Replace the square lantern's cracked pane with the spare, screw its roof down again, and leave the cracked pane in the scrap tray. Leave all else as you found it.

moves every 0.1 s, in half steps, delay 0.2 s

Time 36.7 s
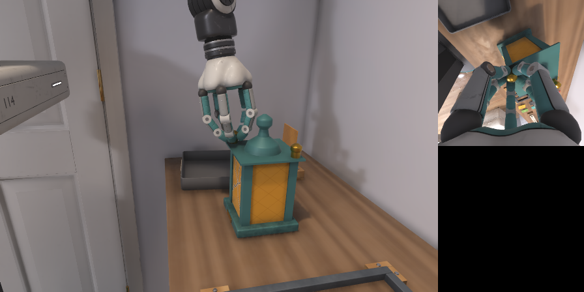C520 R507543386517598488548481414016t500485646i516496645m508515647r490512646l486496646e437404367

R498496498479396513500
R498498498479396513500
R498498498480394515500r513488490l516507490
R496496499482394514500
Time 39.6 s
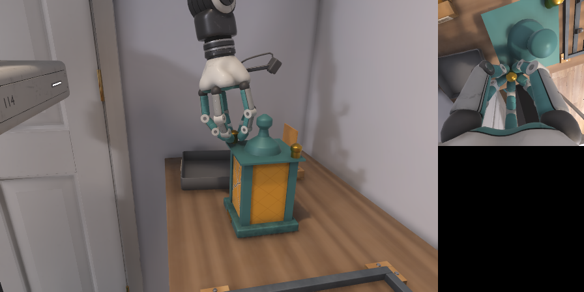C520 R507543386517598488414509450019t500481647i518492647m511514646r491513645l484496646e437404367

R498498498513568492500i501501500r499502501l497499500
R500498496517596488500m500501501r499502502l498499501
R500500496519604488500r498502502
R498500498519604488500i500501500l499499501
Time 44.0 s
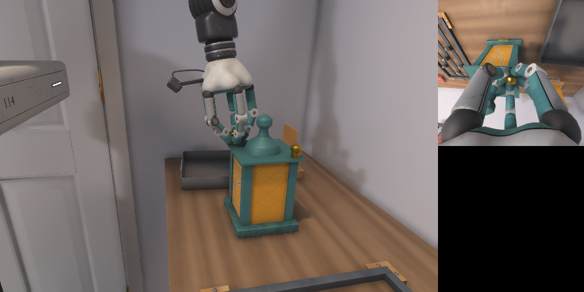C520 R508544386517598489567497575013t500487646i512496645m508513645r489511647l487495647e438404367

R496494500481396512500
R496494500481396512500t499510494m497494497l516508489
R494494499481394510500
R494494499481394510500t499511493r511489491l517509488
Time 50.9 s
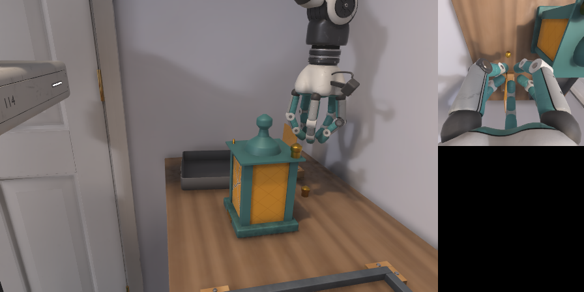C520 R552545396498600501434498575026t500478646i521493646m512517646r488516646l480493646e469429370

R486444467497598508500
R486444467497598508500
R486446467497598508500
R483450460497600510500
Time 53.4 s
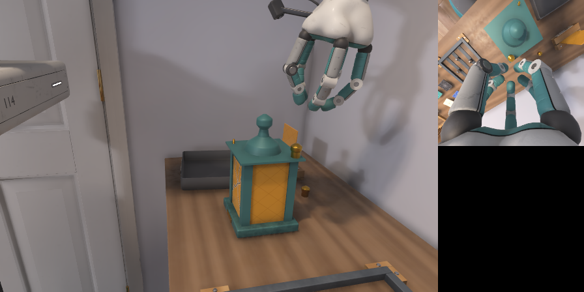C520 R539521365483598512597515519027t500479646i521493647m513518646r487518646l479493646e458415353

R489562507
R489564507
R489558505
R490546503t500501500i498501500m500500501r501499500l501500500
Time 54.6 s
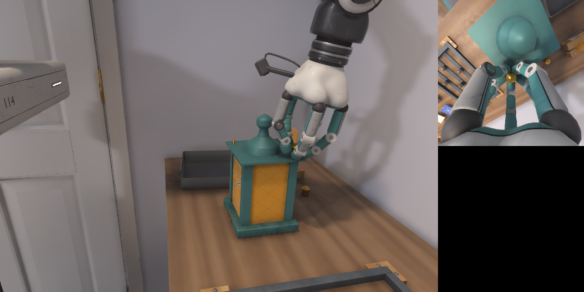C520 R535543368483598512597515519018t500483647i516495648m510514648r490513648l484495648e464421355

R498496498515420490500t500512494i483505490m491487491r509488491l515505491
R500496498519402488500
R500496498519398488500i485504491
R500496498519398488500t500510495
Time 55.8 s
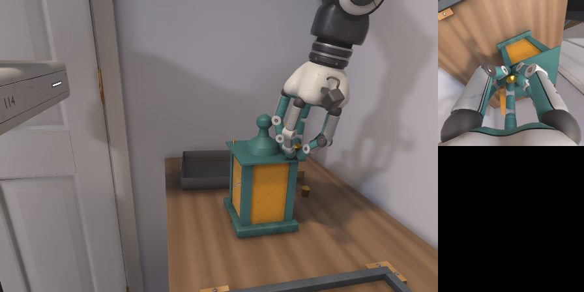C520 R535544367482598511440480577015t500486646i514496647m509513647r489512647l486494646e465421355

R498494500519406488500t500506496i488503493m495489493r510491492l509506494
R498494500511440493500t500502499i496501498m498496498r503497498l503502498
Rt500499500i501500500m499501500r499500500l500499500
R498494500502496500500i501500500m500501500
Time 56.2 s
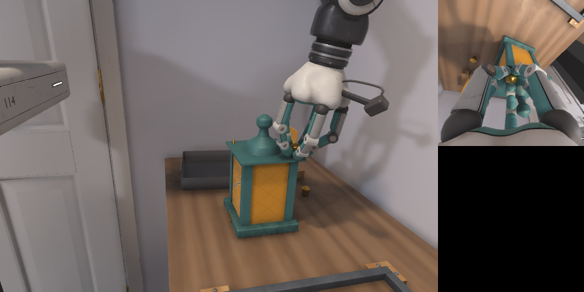C520 R535544368483598511405481524015t500485646i514495647m510513647r490513647l485495646e464421355

Ri501500500m500501500r499500500l500500499
Rt500500499m500501499r499501499l499500499
Rt500498499i502500499m501503499r498502499l497500499
Rt500495500i506499499m502504500r497504500l495499500
R498498498496516502500t500494500m502503500r498504500
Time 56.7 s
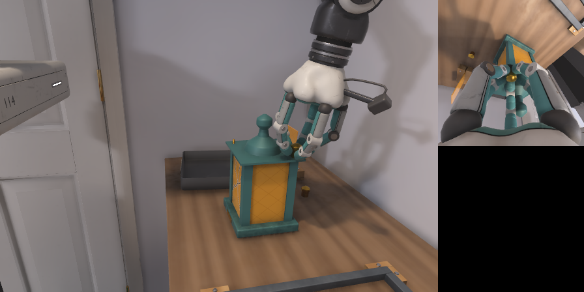C520 R535544368483598512404480522019t500483646i517494648m511514647r489514647l484494646e464421355

R498498498491556505500t500497500i504499499
R498498498485590510500i501500500
R498498498481604512500
R498500498481606512500t500500501
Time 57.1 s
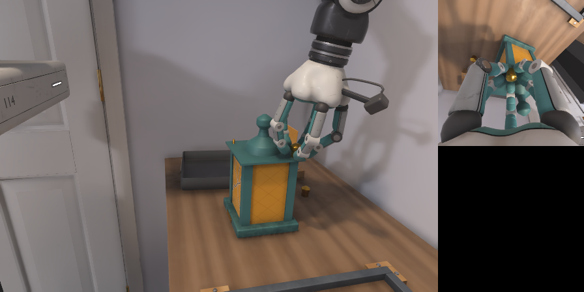C520 R535543368483598512415479548028t500478646i522493646m513518647r487518646l479493646e464421355

R498498498481604512500i499500500l500501500
R498498498481604512500
R500498498481604512500
R498498498481604512500
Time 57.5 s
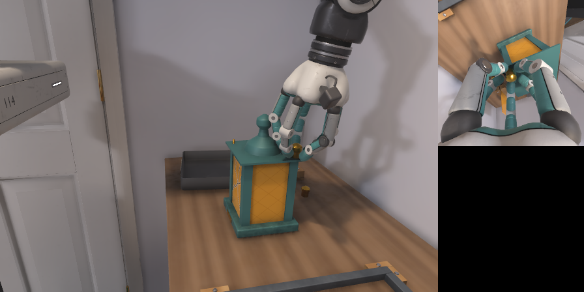C520 R535543368483598512467483593028t500478647i521493647m513518647r487518646l479493646e464421355

R498498498481606512500
R498498498481606512500
R498498498483604512500
R498498498483604512500
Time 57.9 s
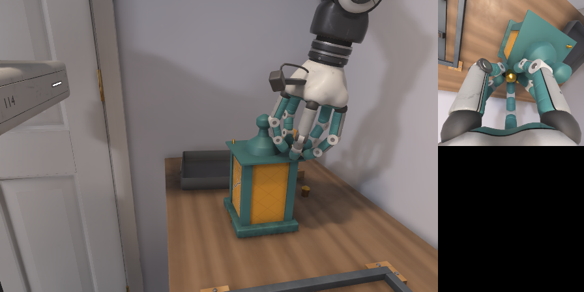C520 R535543368483598511543497590028t500478647i521493646m513518647r487518646l479493646e464421355

R500498498481604512500
R500498498481604512500
R498498500481604512500
R498498498481606512500
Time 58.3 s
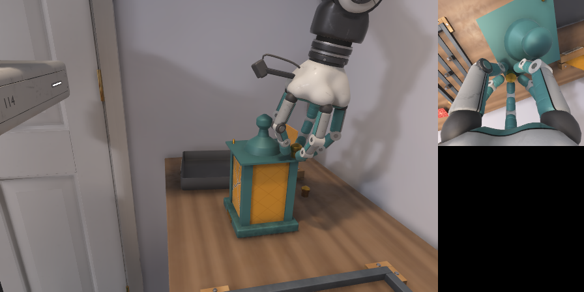C520 R535543368483598512594512533028t500478647i521493646m513518647r487518646l479493646e464421355

R498498498481606512500
R498498498481604512500
R498498498481604512500
R498498498481604510500
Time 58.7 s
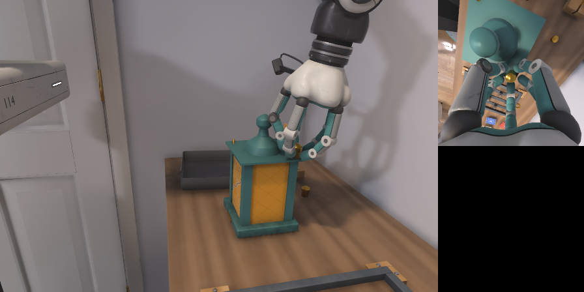C520 R535543368483598512587521456028t500478647i521493646m513518647r487518646l479493646e464421355

R498498498481604510500
R498498498481604512500
R498500498483606512500
R500500498483606512500
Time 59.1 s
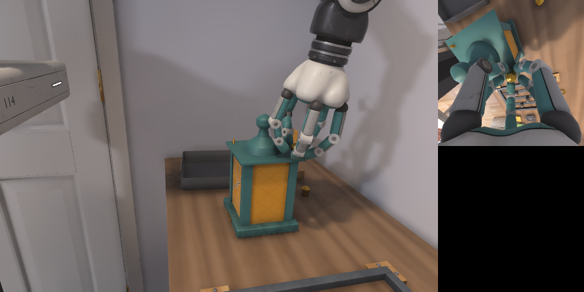C520 R535543368483598511529516406028t500478647i521493646m513518647r487518646l479493646e464421355

R498498498481604512500
R498498498481604512500
R498496500481604512500t500502499i499500500m499499500r501499500l501500500
R498496498481604512500t500506500i496501500m497496500r503496500l504501500
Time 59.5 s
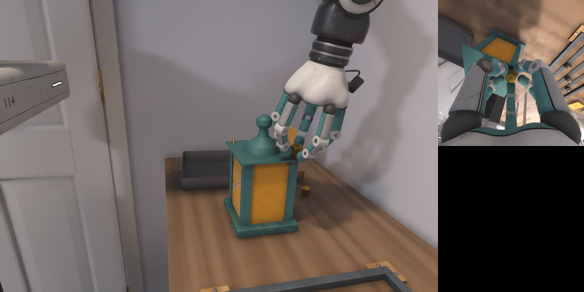C520 R535544368483598512444500417028t500478647i521493646m513518647r487518646l479493646e464421355

R498498498481600510500
R498498498489566507500t500505500i495502500m497496500r503496500l504501500
R498498500496526502500t500503500i495502500m497495500r503496500l504501500
Rt500500499i495502500m500499500r503496500l504501500
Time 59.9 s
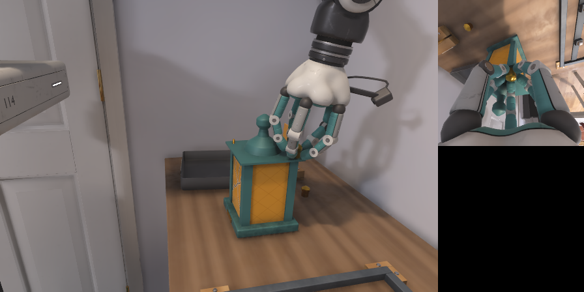C520 R535543368483598512404486476020t500483647i518494647m510515647r489515647l482494646e464421355

Ri500500499r500500499l504501500
R498500498500494500500t500504498i496501497m497496497r502497498l502501498
R498500498507460495500t500509496i490503494m493491494r505493495l507503495
R498498498515420490500t500510496i487504493m492489493r507490494l509504494
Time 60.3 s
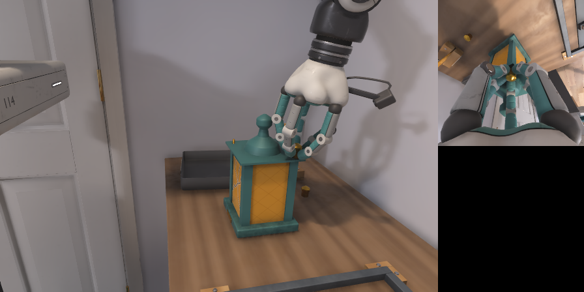C520 R535543368483598512403486481019t500482647i517494647m511514647r490513647l485495647e464421355

R498498498517400488500i487504494m492488494r508490494l510504495
R500498498519396488500t500510495i486504493m492487493r509489493l512504494
R500496498519396488500t500512494i485505492m491486492r510488492l514505492
R500498500519396488500m491486491
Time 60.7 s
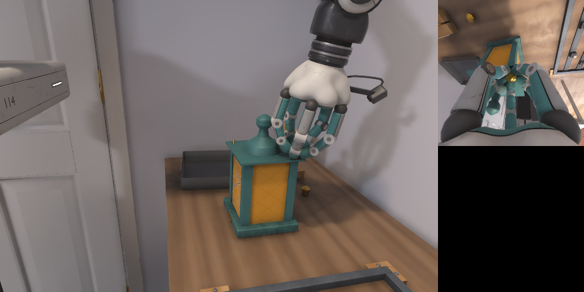C520 R535544368483598512423494437016t500484647i515495646m509513646r490512646l485495646e464421355

R500498500519394488500l514506491
R500496500521394487500i485504491
R500498500521396487500t500512493i484503491m492486491r511490492
R500498500520396485500
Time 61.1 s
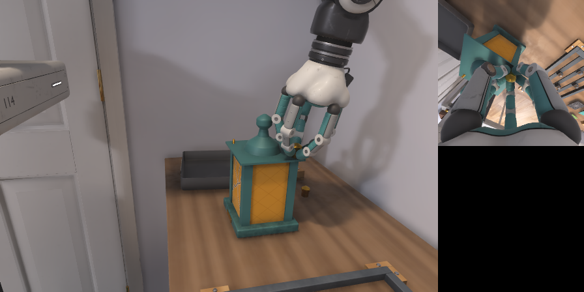C520 R535544368482598511489509401015t500484647i515496647m508513647r490511646l486494646e464421355

R500496500520396485500
R500496500521396487500
R500496500519394488500m494486492l512507492
R500494500519394488500
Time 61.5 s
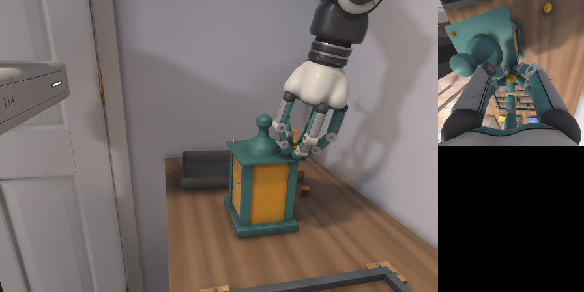C520 R535544368483598512563520425014t500484647i515496647m508513646r490511646l486494646e464421355

R500494500521396487500i482502490l512507493
R500496500521396487500
R500494500521396487500
R498494502521394487500
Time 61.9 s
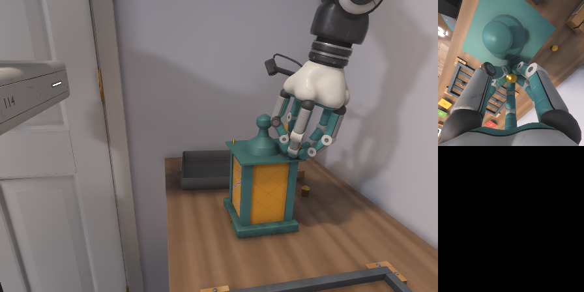C520 R535544367482598511598518494014t500485647i516496647m508513647r491511646l486495645e465421355

R498494502521394487500i482503489m492485491r509490493l511505494
R498492500521396487500
R498492500519396488500
R498492500519396488500
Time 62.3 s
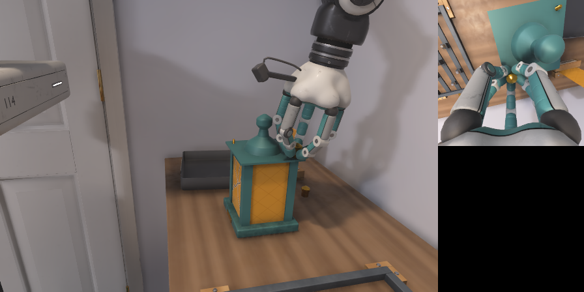C520 R535544367483598511574505567014t500485646i515495647m509513647r492511646l486497645e465421355

R498492500521396487500i483505490m492485490l511503494
R498492500521396487500
R498492500519394488500
R498492500519394488500
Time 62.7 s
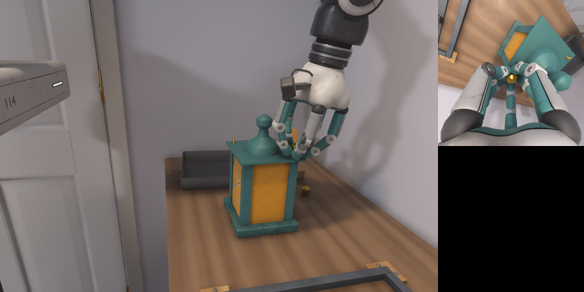C520 R535544368483598512496487599013t500486646i514494647m509512647r491512646l486497645e464421355

R498492498521396487500t500509495i485506490m491485489r510489491l512502493
R498492498521396487500
R498492500519396488500
R498490500515418490500t500504498i493503496m496492495r506494496l507501497
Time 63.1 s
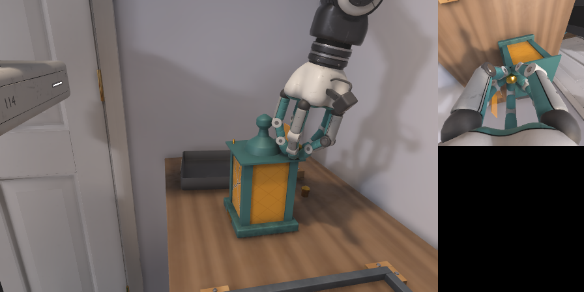C520 R535544368483598512427480565013t500486645i513495646m509512647r491512647l486496645e464421355

R500492500509458495500t500500501i500500501m500500501r501500500l500501500
Rt500499500i501500501r500501500l500501500
Rm501501500l500501499
R498496498t500500499i500500499r500500499l500500499
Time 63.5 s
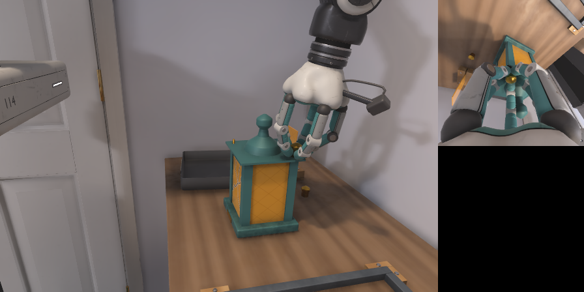C520 R535544368483598511404481523015t500485646i514494646m509513648r490513647l485495646e464421355

Rt500500499i500500499m500500498r499500499l499500499
Rt500496499i504498499m502503499r497504499l496499499
Rt500494499i505499499m503505498l494498499
R498498498496520502500t500494500i505499499l496498500
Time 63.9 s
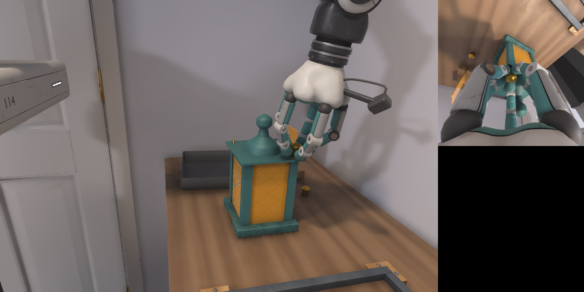C520 R535544368483598512404481522019t500483646i516494647m511514648r490514647l483495646e464421355

R498498498489560507500t500498501i503500500m501502500l498499501
R498498498483592512500
R498498498481604512500
R498498498481606512500
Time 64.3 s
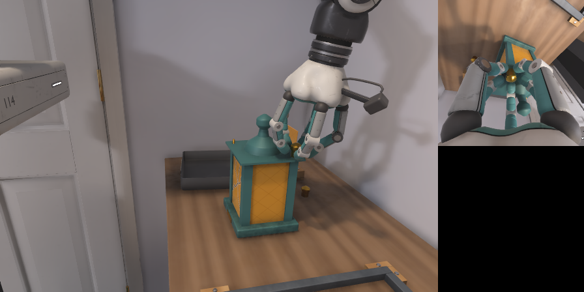C520 R535543368483598512416479550029t500478646i521493646m513518646r487518646l479494646e464421355

R498498498481604512500
R498498498481604512500
R498498500481604512500
R498498500481604512500
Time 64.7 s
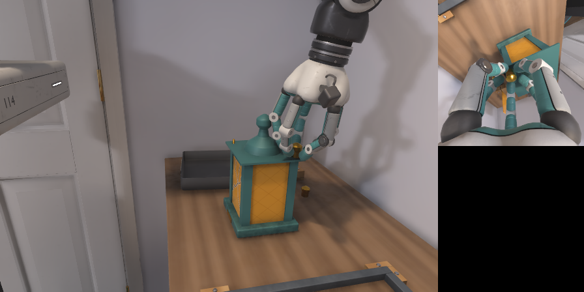C520 R535543368483598512469483594028t500478646i521493646m513518647r487518646l479494646e464421355

R500498498481606512500
R500498498481606510500
R498498498481604510500
R498498498483604512500
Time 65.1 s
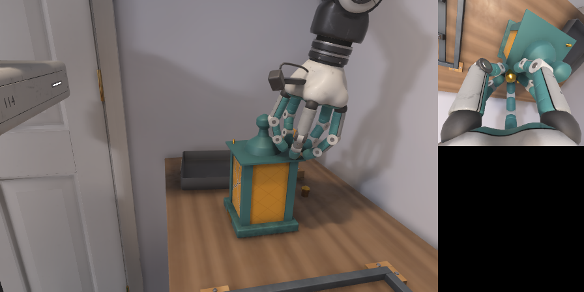C520 R535543368482598511545498589028t500478646i521493646m513518647r487518646l479494646e464421355

R498498498483604512500
R498500498481604512500
R498498498481604512500
R498498498481606512500
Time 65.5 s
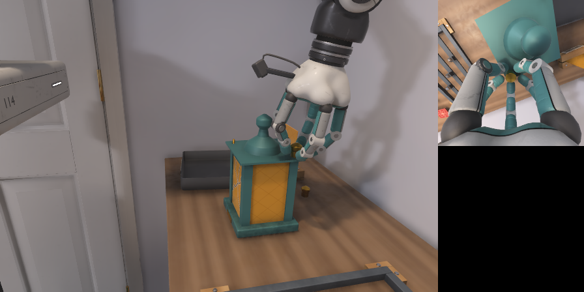C520 R535543368483598512594513531028t500478646i521493646m513518647r487518646l479494646e464421355

R498496498481606512500
R498498498481604512500
R498498498483604510500
R498498498483604510500
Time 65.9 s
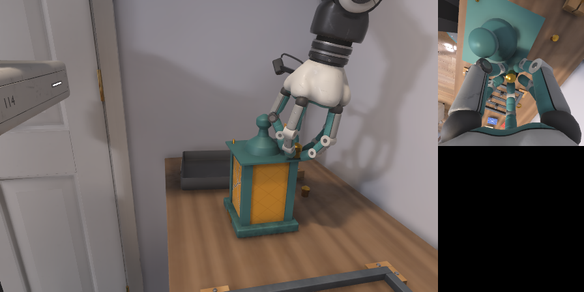C520 R535543368483598511586521454028t500478646i521493646m513518647r487518646l479494646e464421355

R498498498481604512500
R500498498481604512500
R500498498481606512500
R498498498481606512500
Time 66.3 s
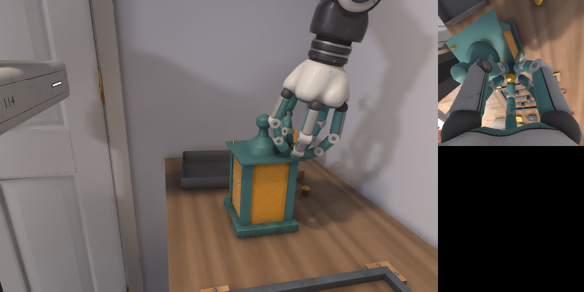C520 R535543368483598512527516405028t500478646i521493646m513518647r487518646l479494646e464421355

R498498498481604512500
R498498498481604512500
R498498498481604512500t500501500m498498499r501499500l501500500
R498498498481604510500t500504500i497501500m497496499r503496500l504501500
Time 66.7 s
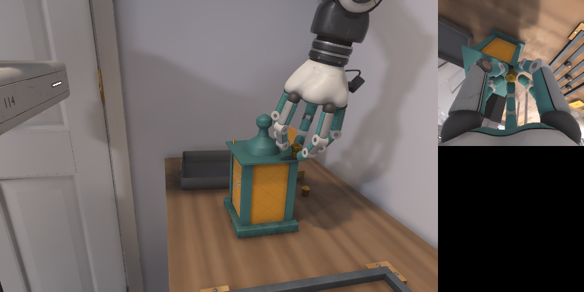C520 R535543368483598512451502413028t500478646i521493646m513518647r487518646l479494646e464421355

R498498500483598510500i497501501m497496500
R498498500491562507500t500504500i496501500m498496500r503496500l504501500
R498500498496522502500t500504500i496502500m498496500r503496500l504501500
Rt500504500i495502500m500499500r503496500l504501500
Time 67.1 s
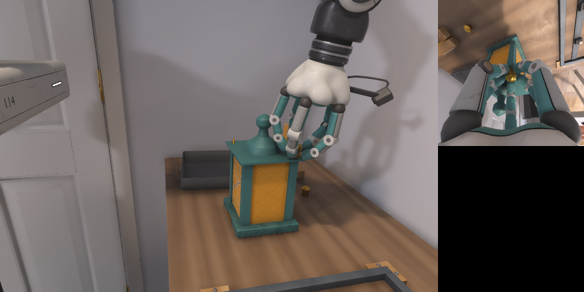C520 R535543368483598512405487471022t500481646i520493646m511515646r489515647l481494646e464421355

Rt500499500r500500499l504501500
R498498498502492500500t500502499i499500499m498498499r502498499l502500499
R498498498507456495500t500506497i493502496m494493496r505493496l507502496
R498498498515418490500t500511495i488504493m491488493r509488493l512504493
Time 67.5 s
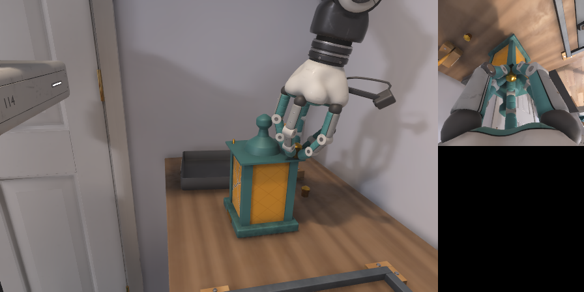C520 R535543368483598512403485481018t500483647i516495647m511514647r490513647l484495647e464421355

R498498498519400488500t500512494i485505491m491486491r510486491l514506491
R500498498519396488500r510487491
R500498498519396488500
R500496500518396486500i487504492r510489492
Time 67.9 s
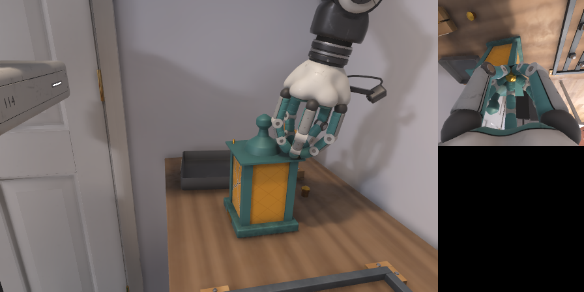C520 R535543368483598512424494435015t500484647i515495646m509513646r491512647l485495646e464421355

R500496500520396485500
R500496500521394487500
R500496500519394488500
R500496500519396488500t500512493i486503492m494488493
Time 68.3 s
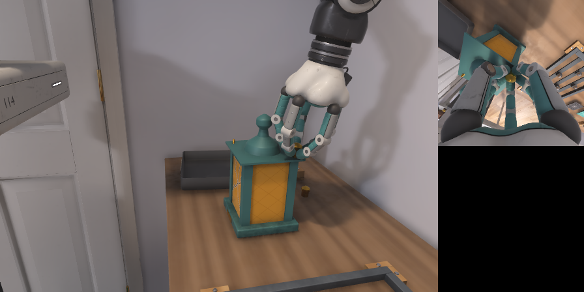C520 R535544368483598511491510401014t500484647i515495646m508512646r491511646l486495646e464421355

R500494500521396487500
R500494500521396487500
R500494500521396487500
R498494500521394487500i484502490m495488493r510490492
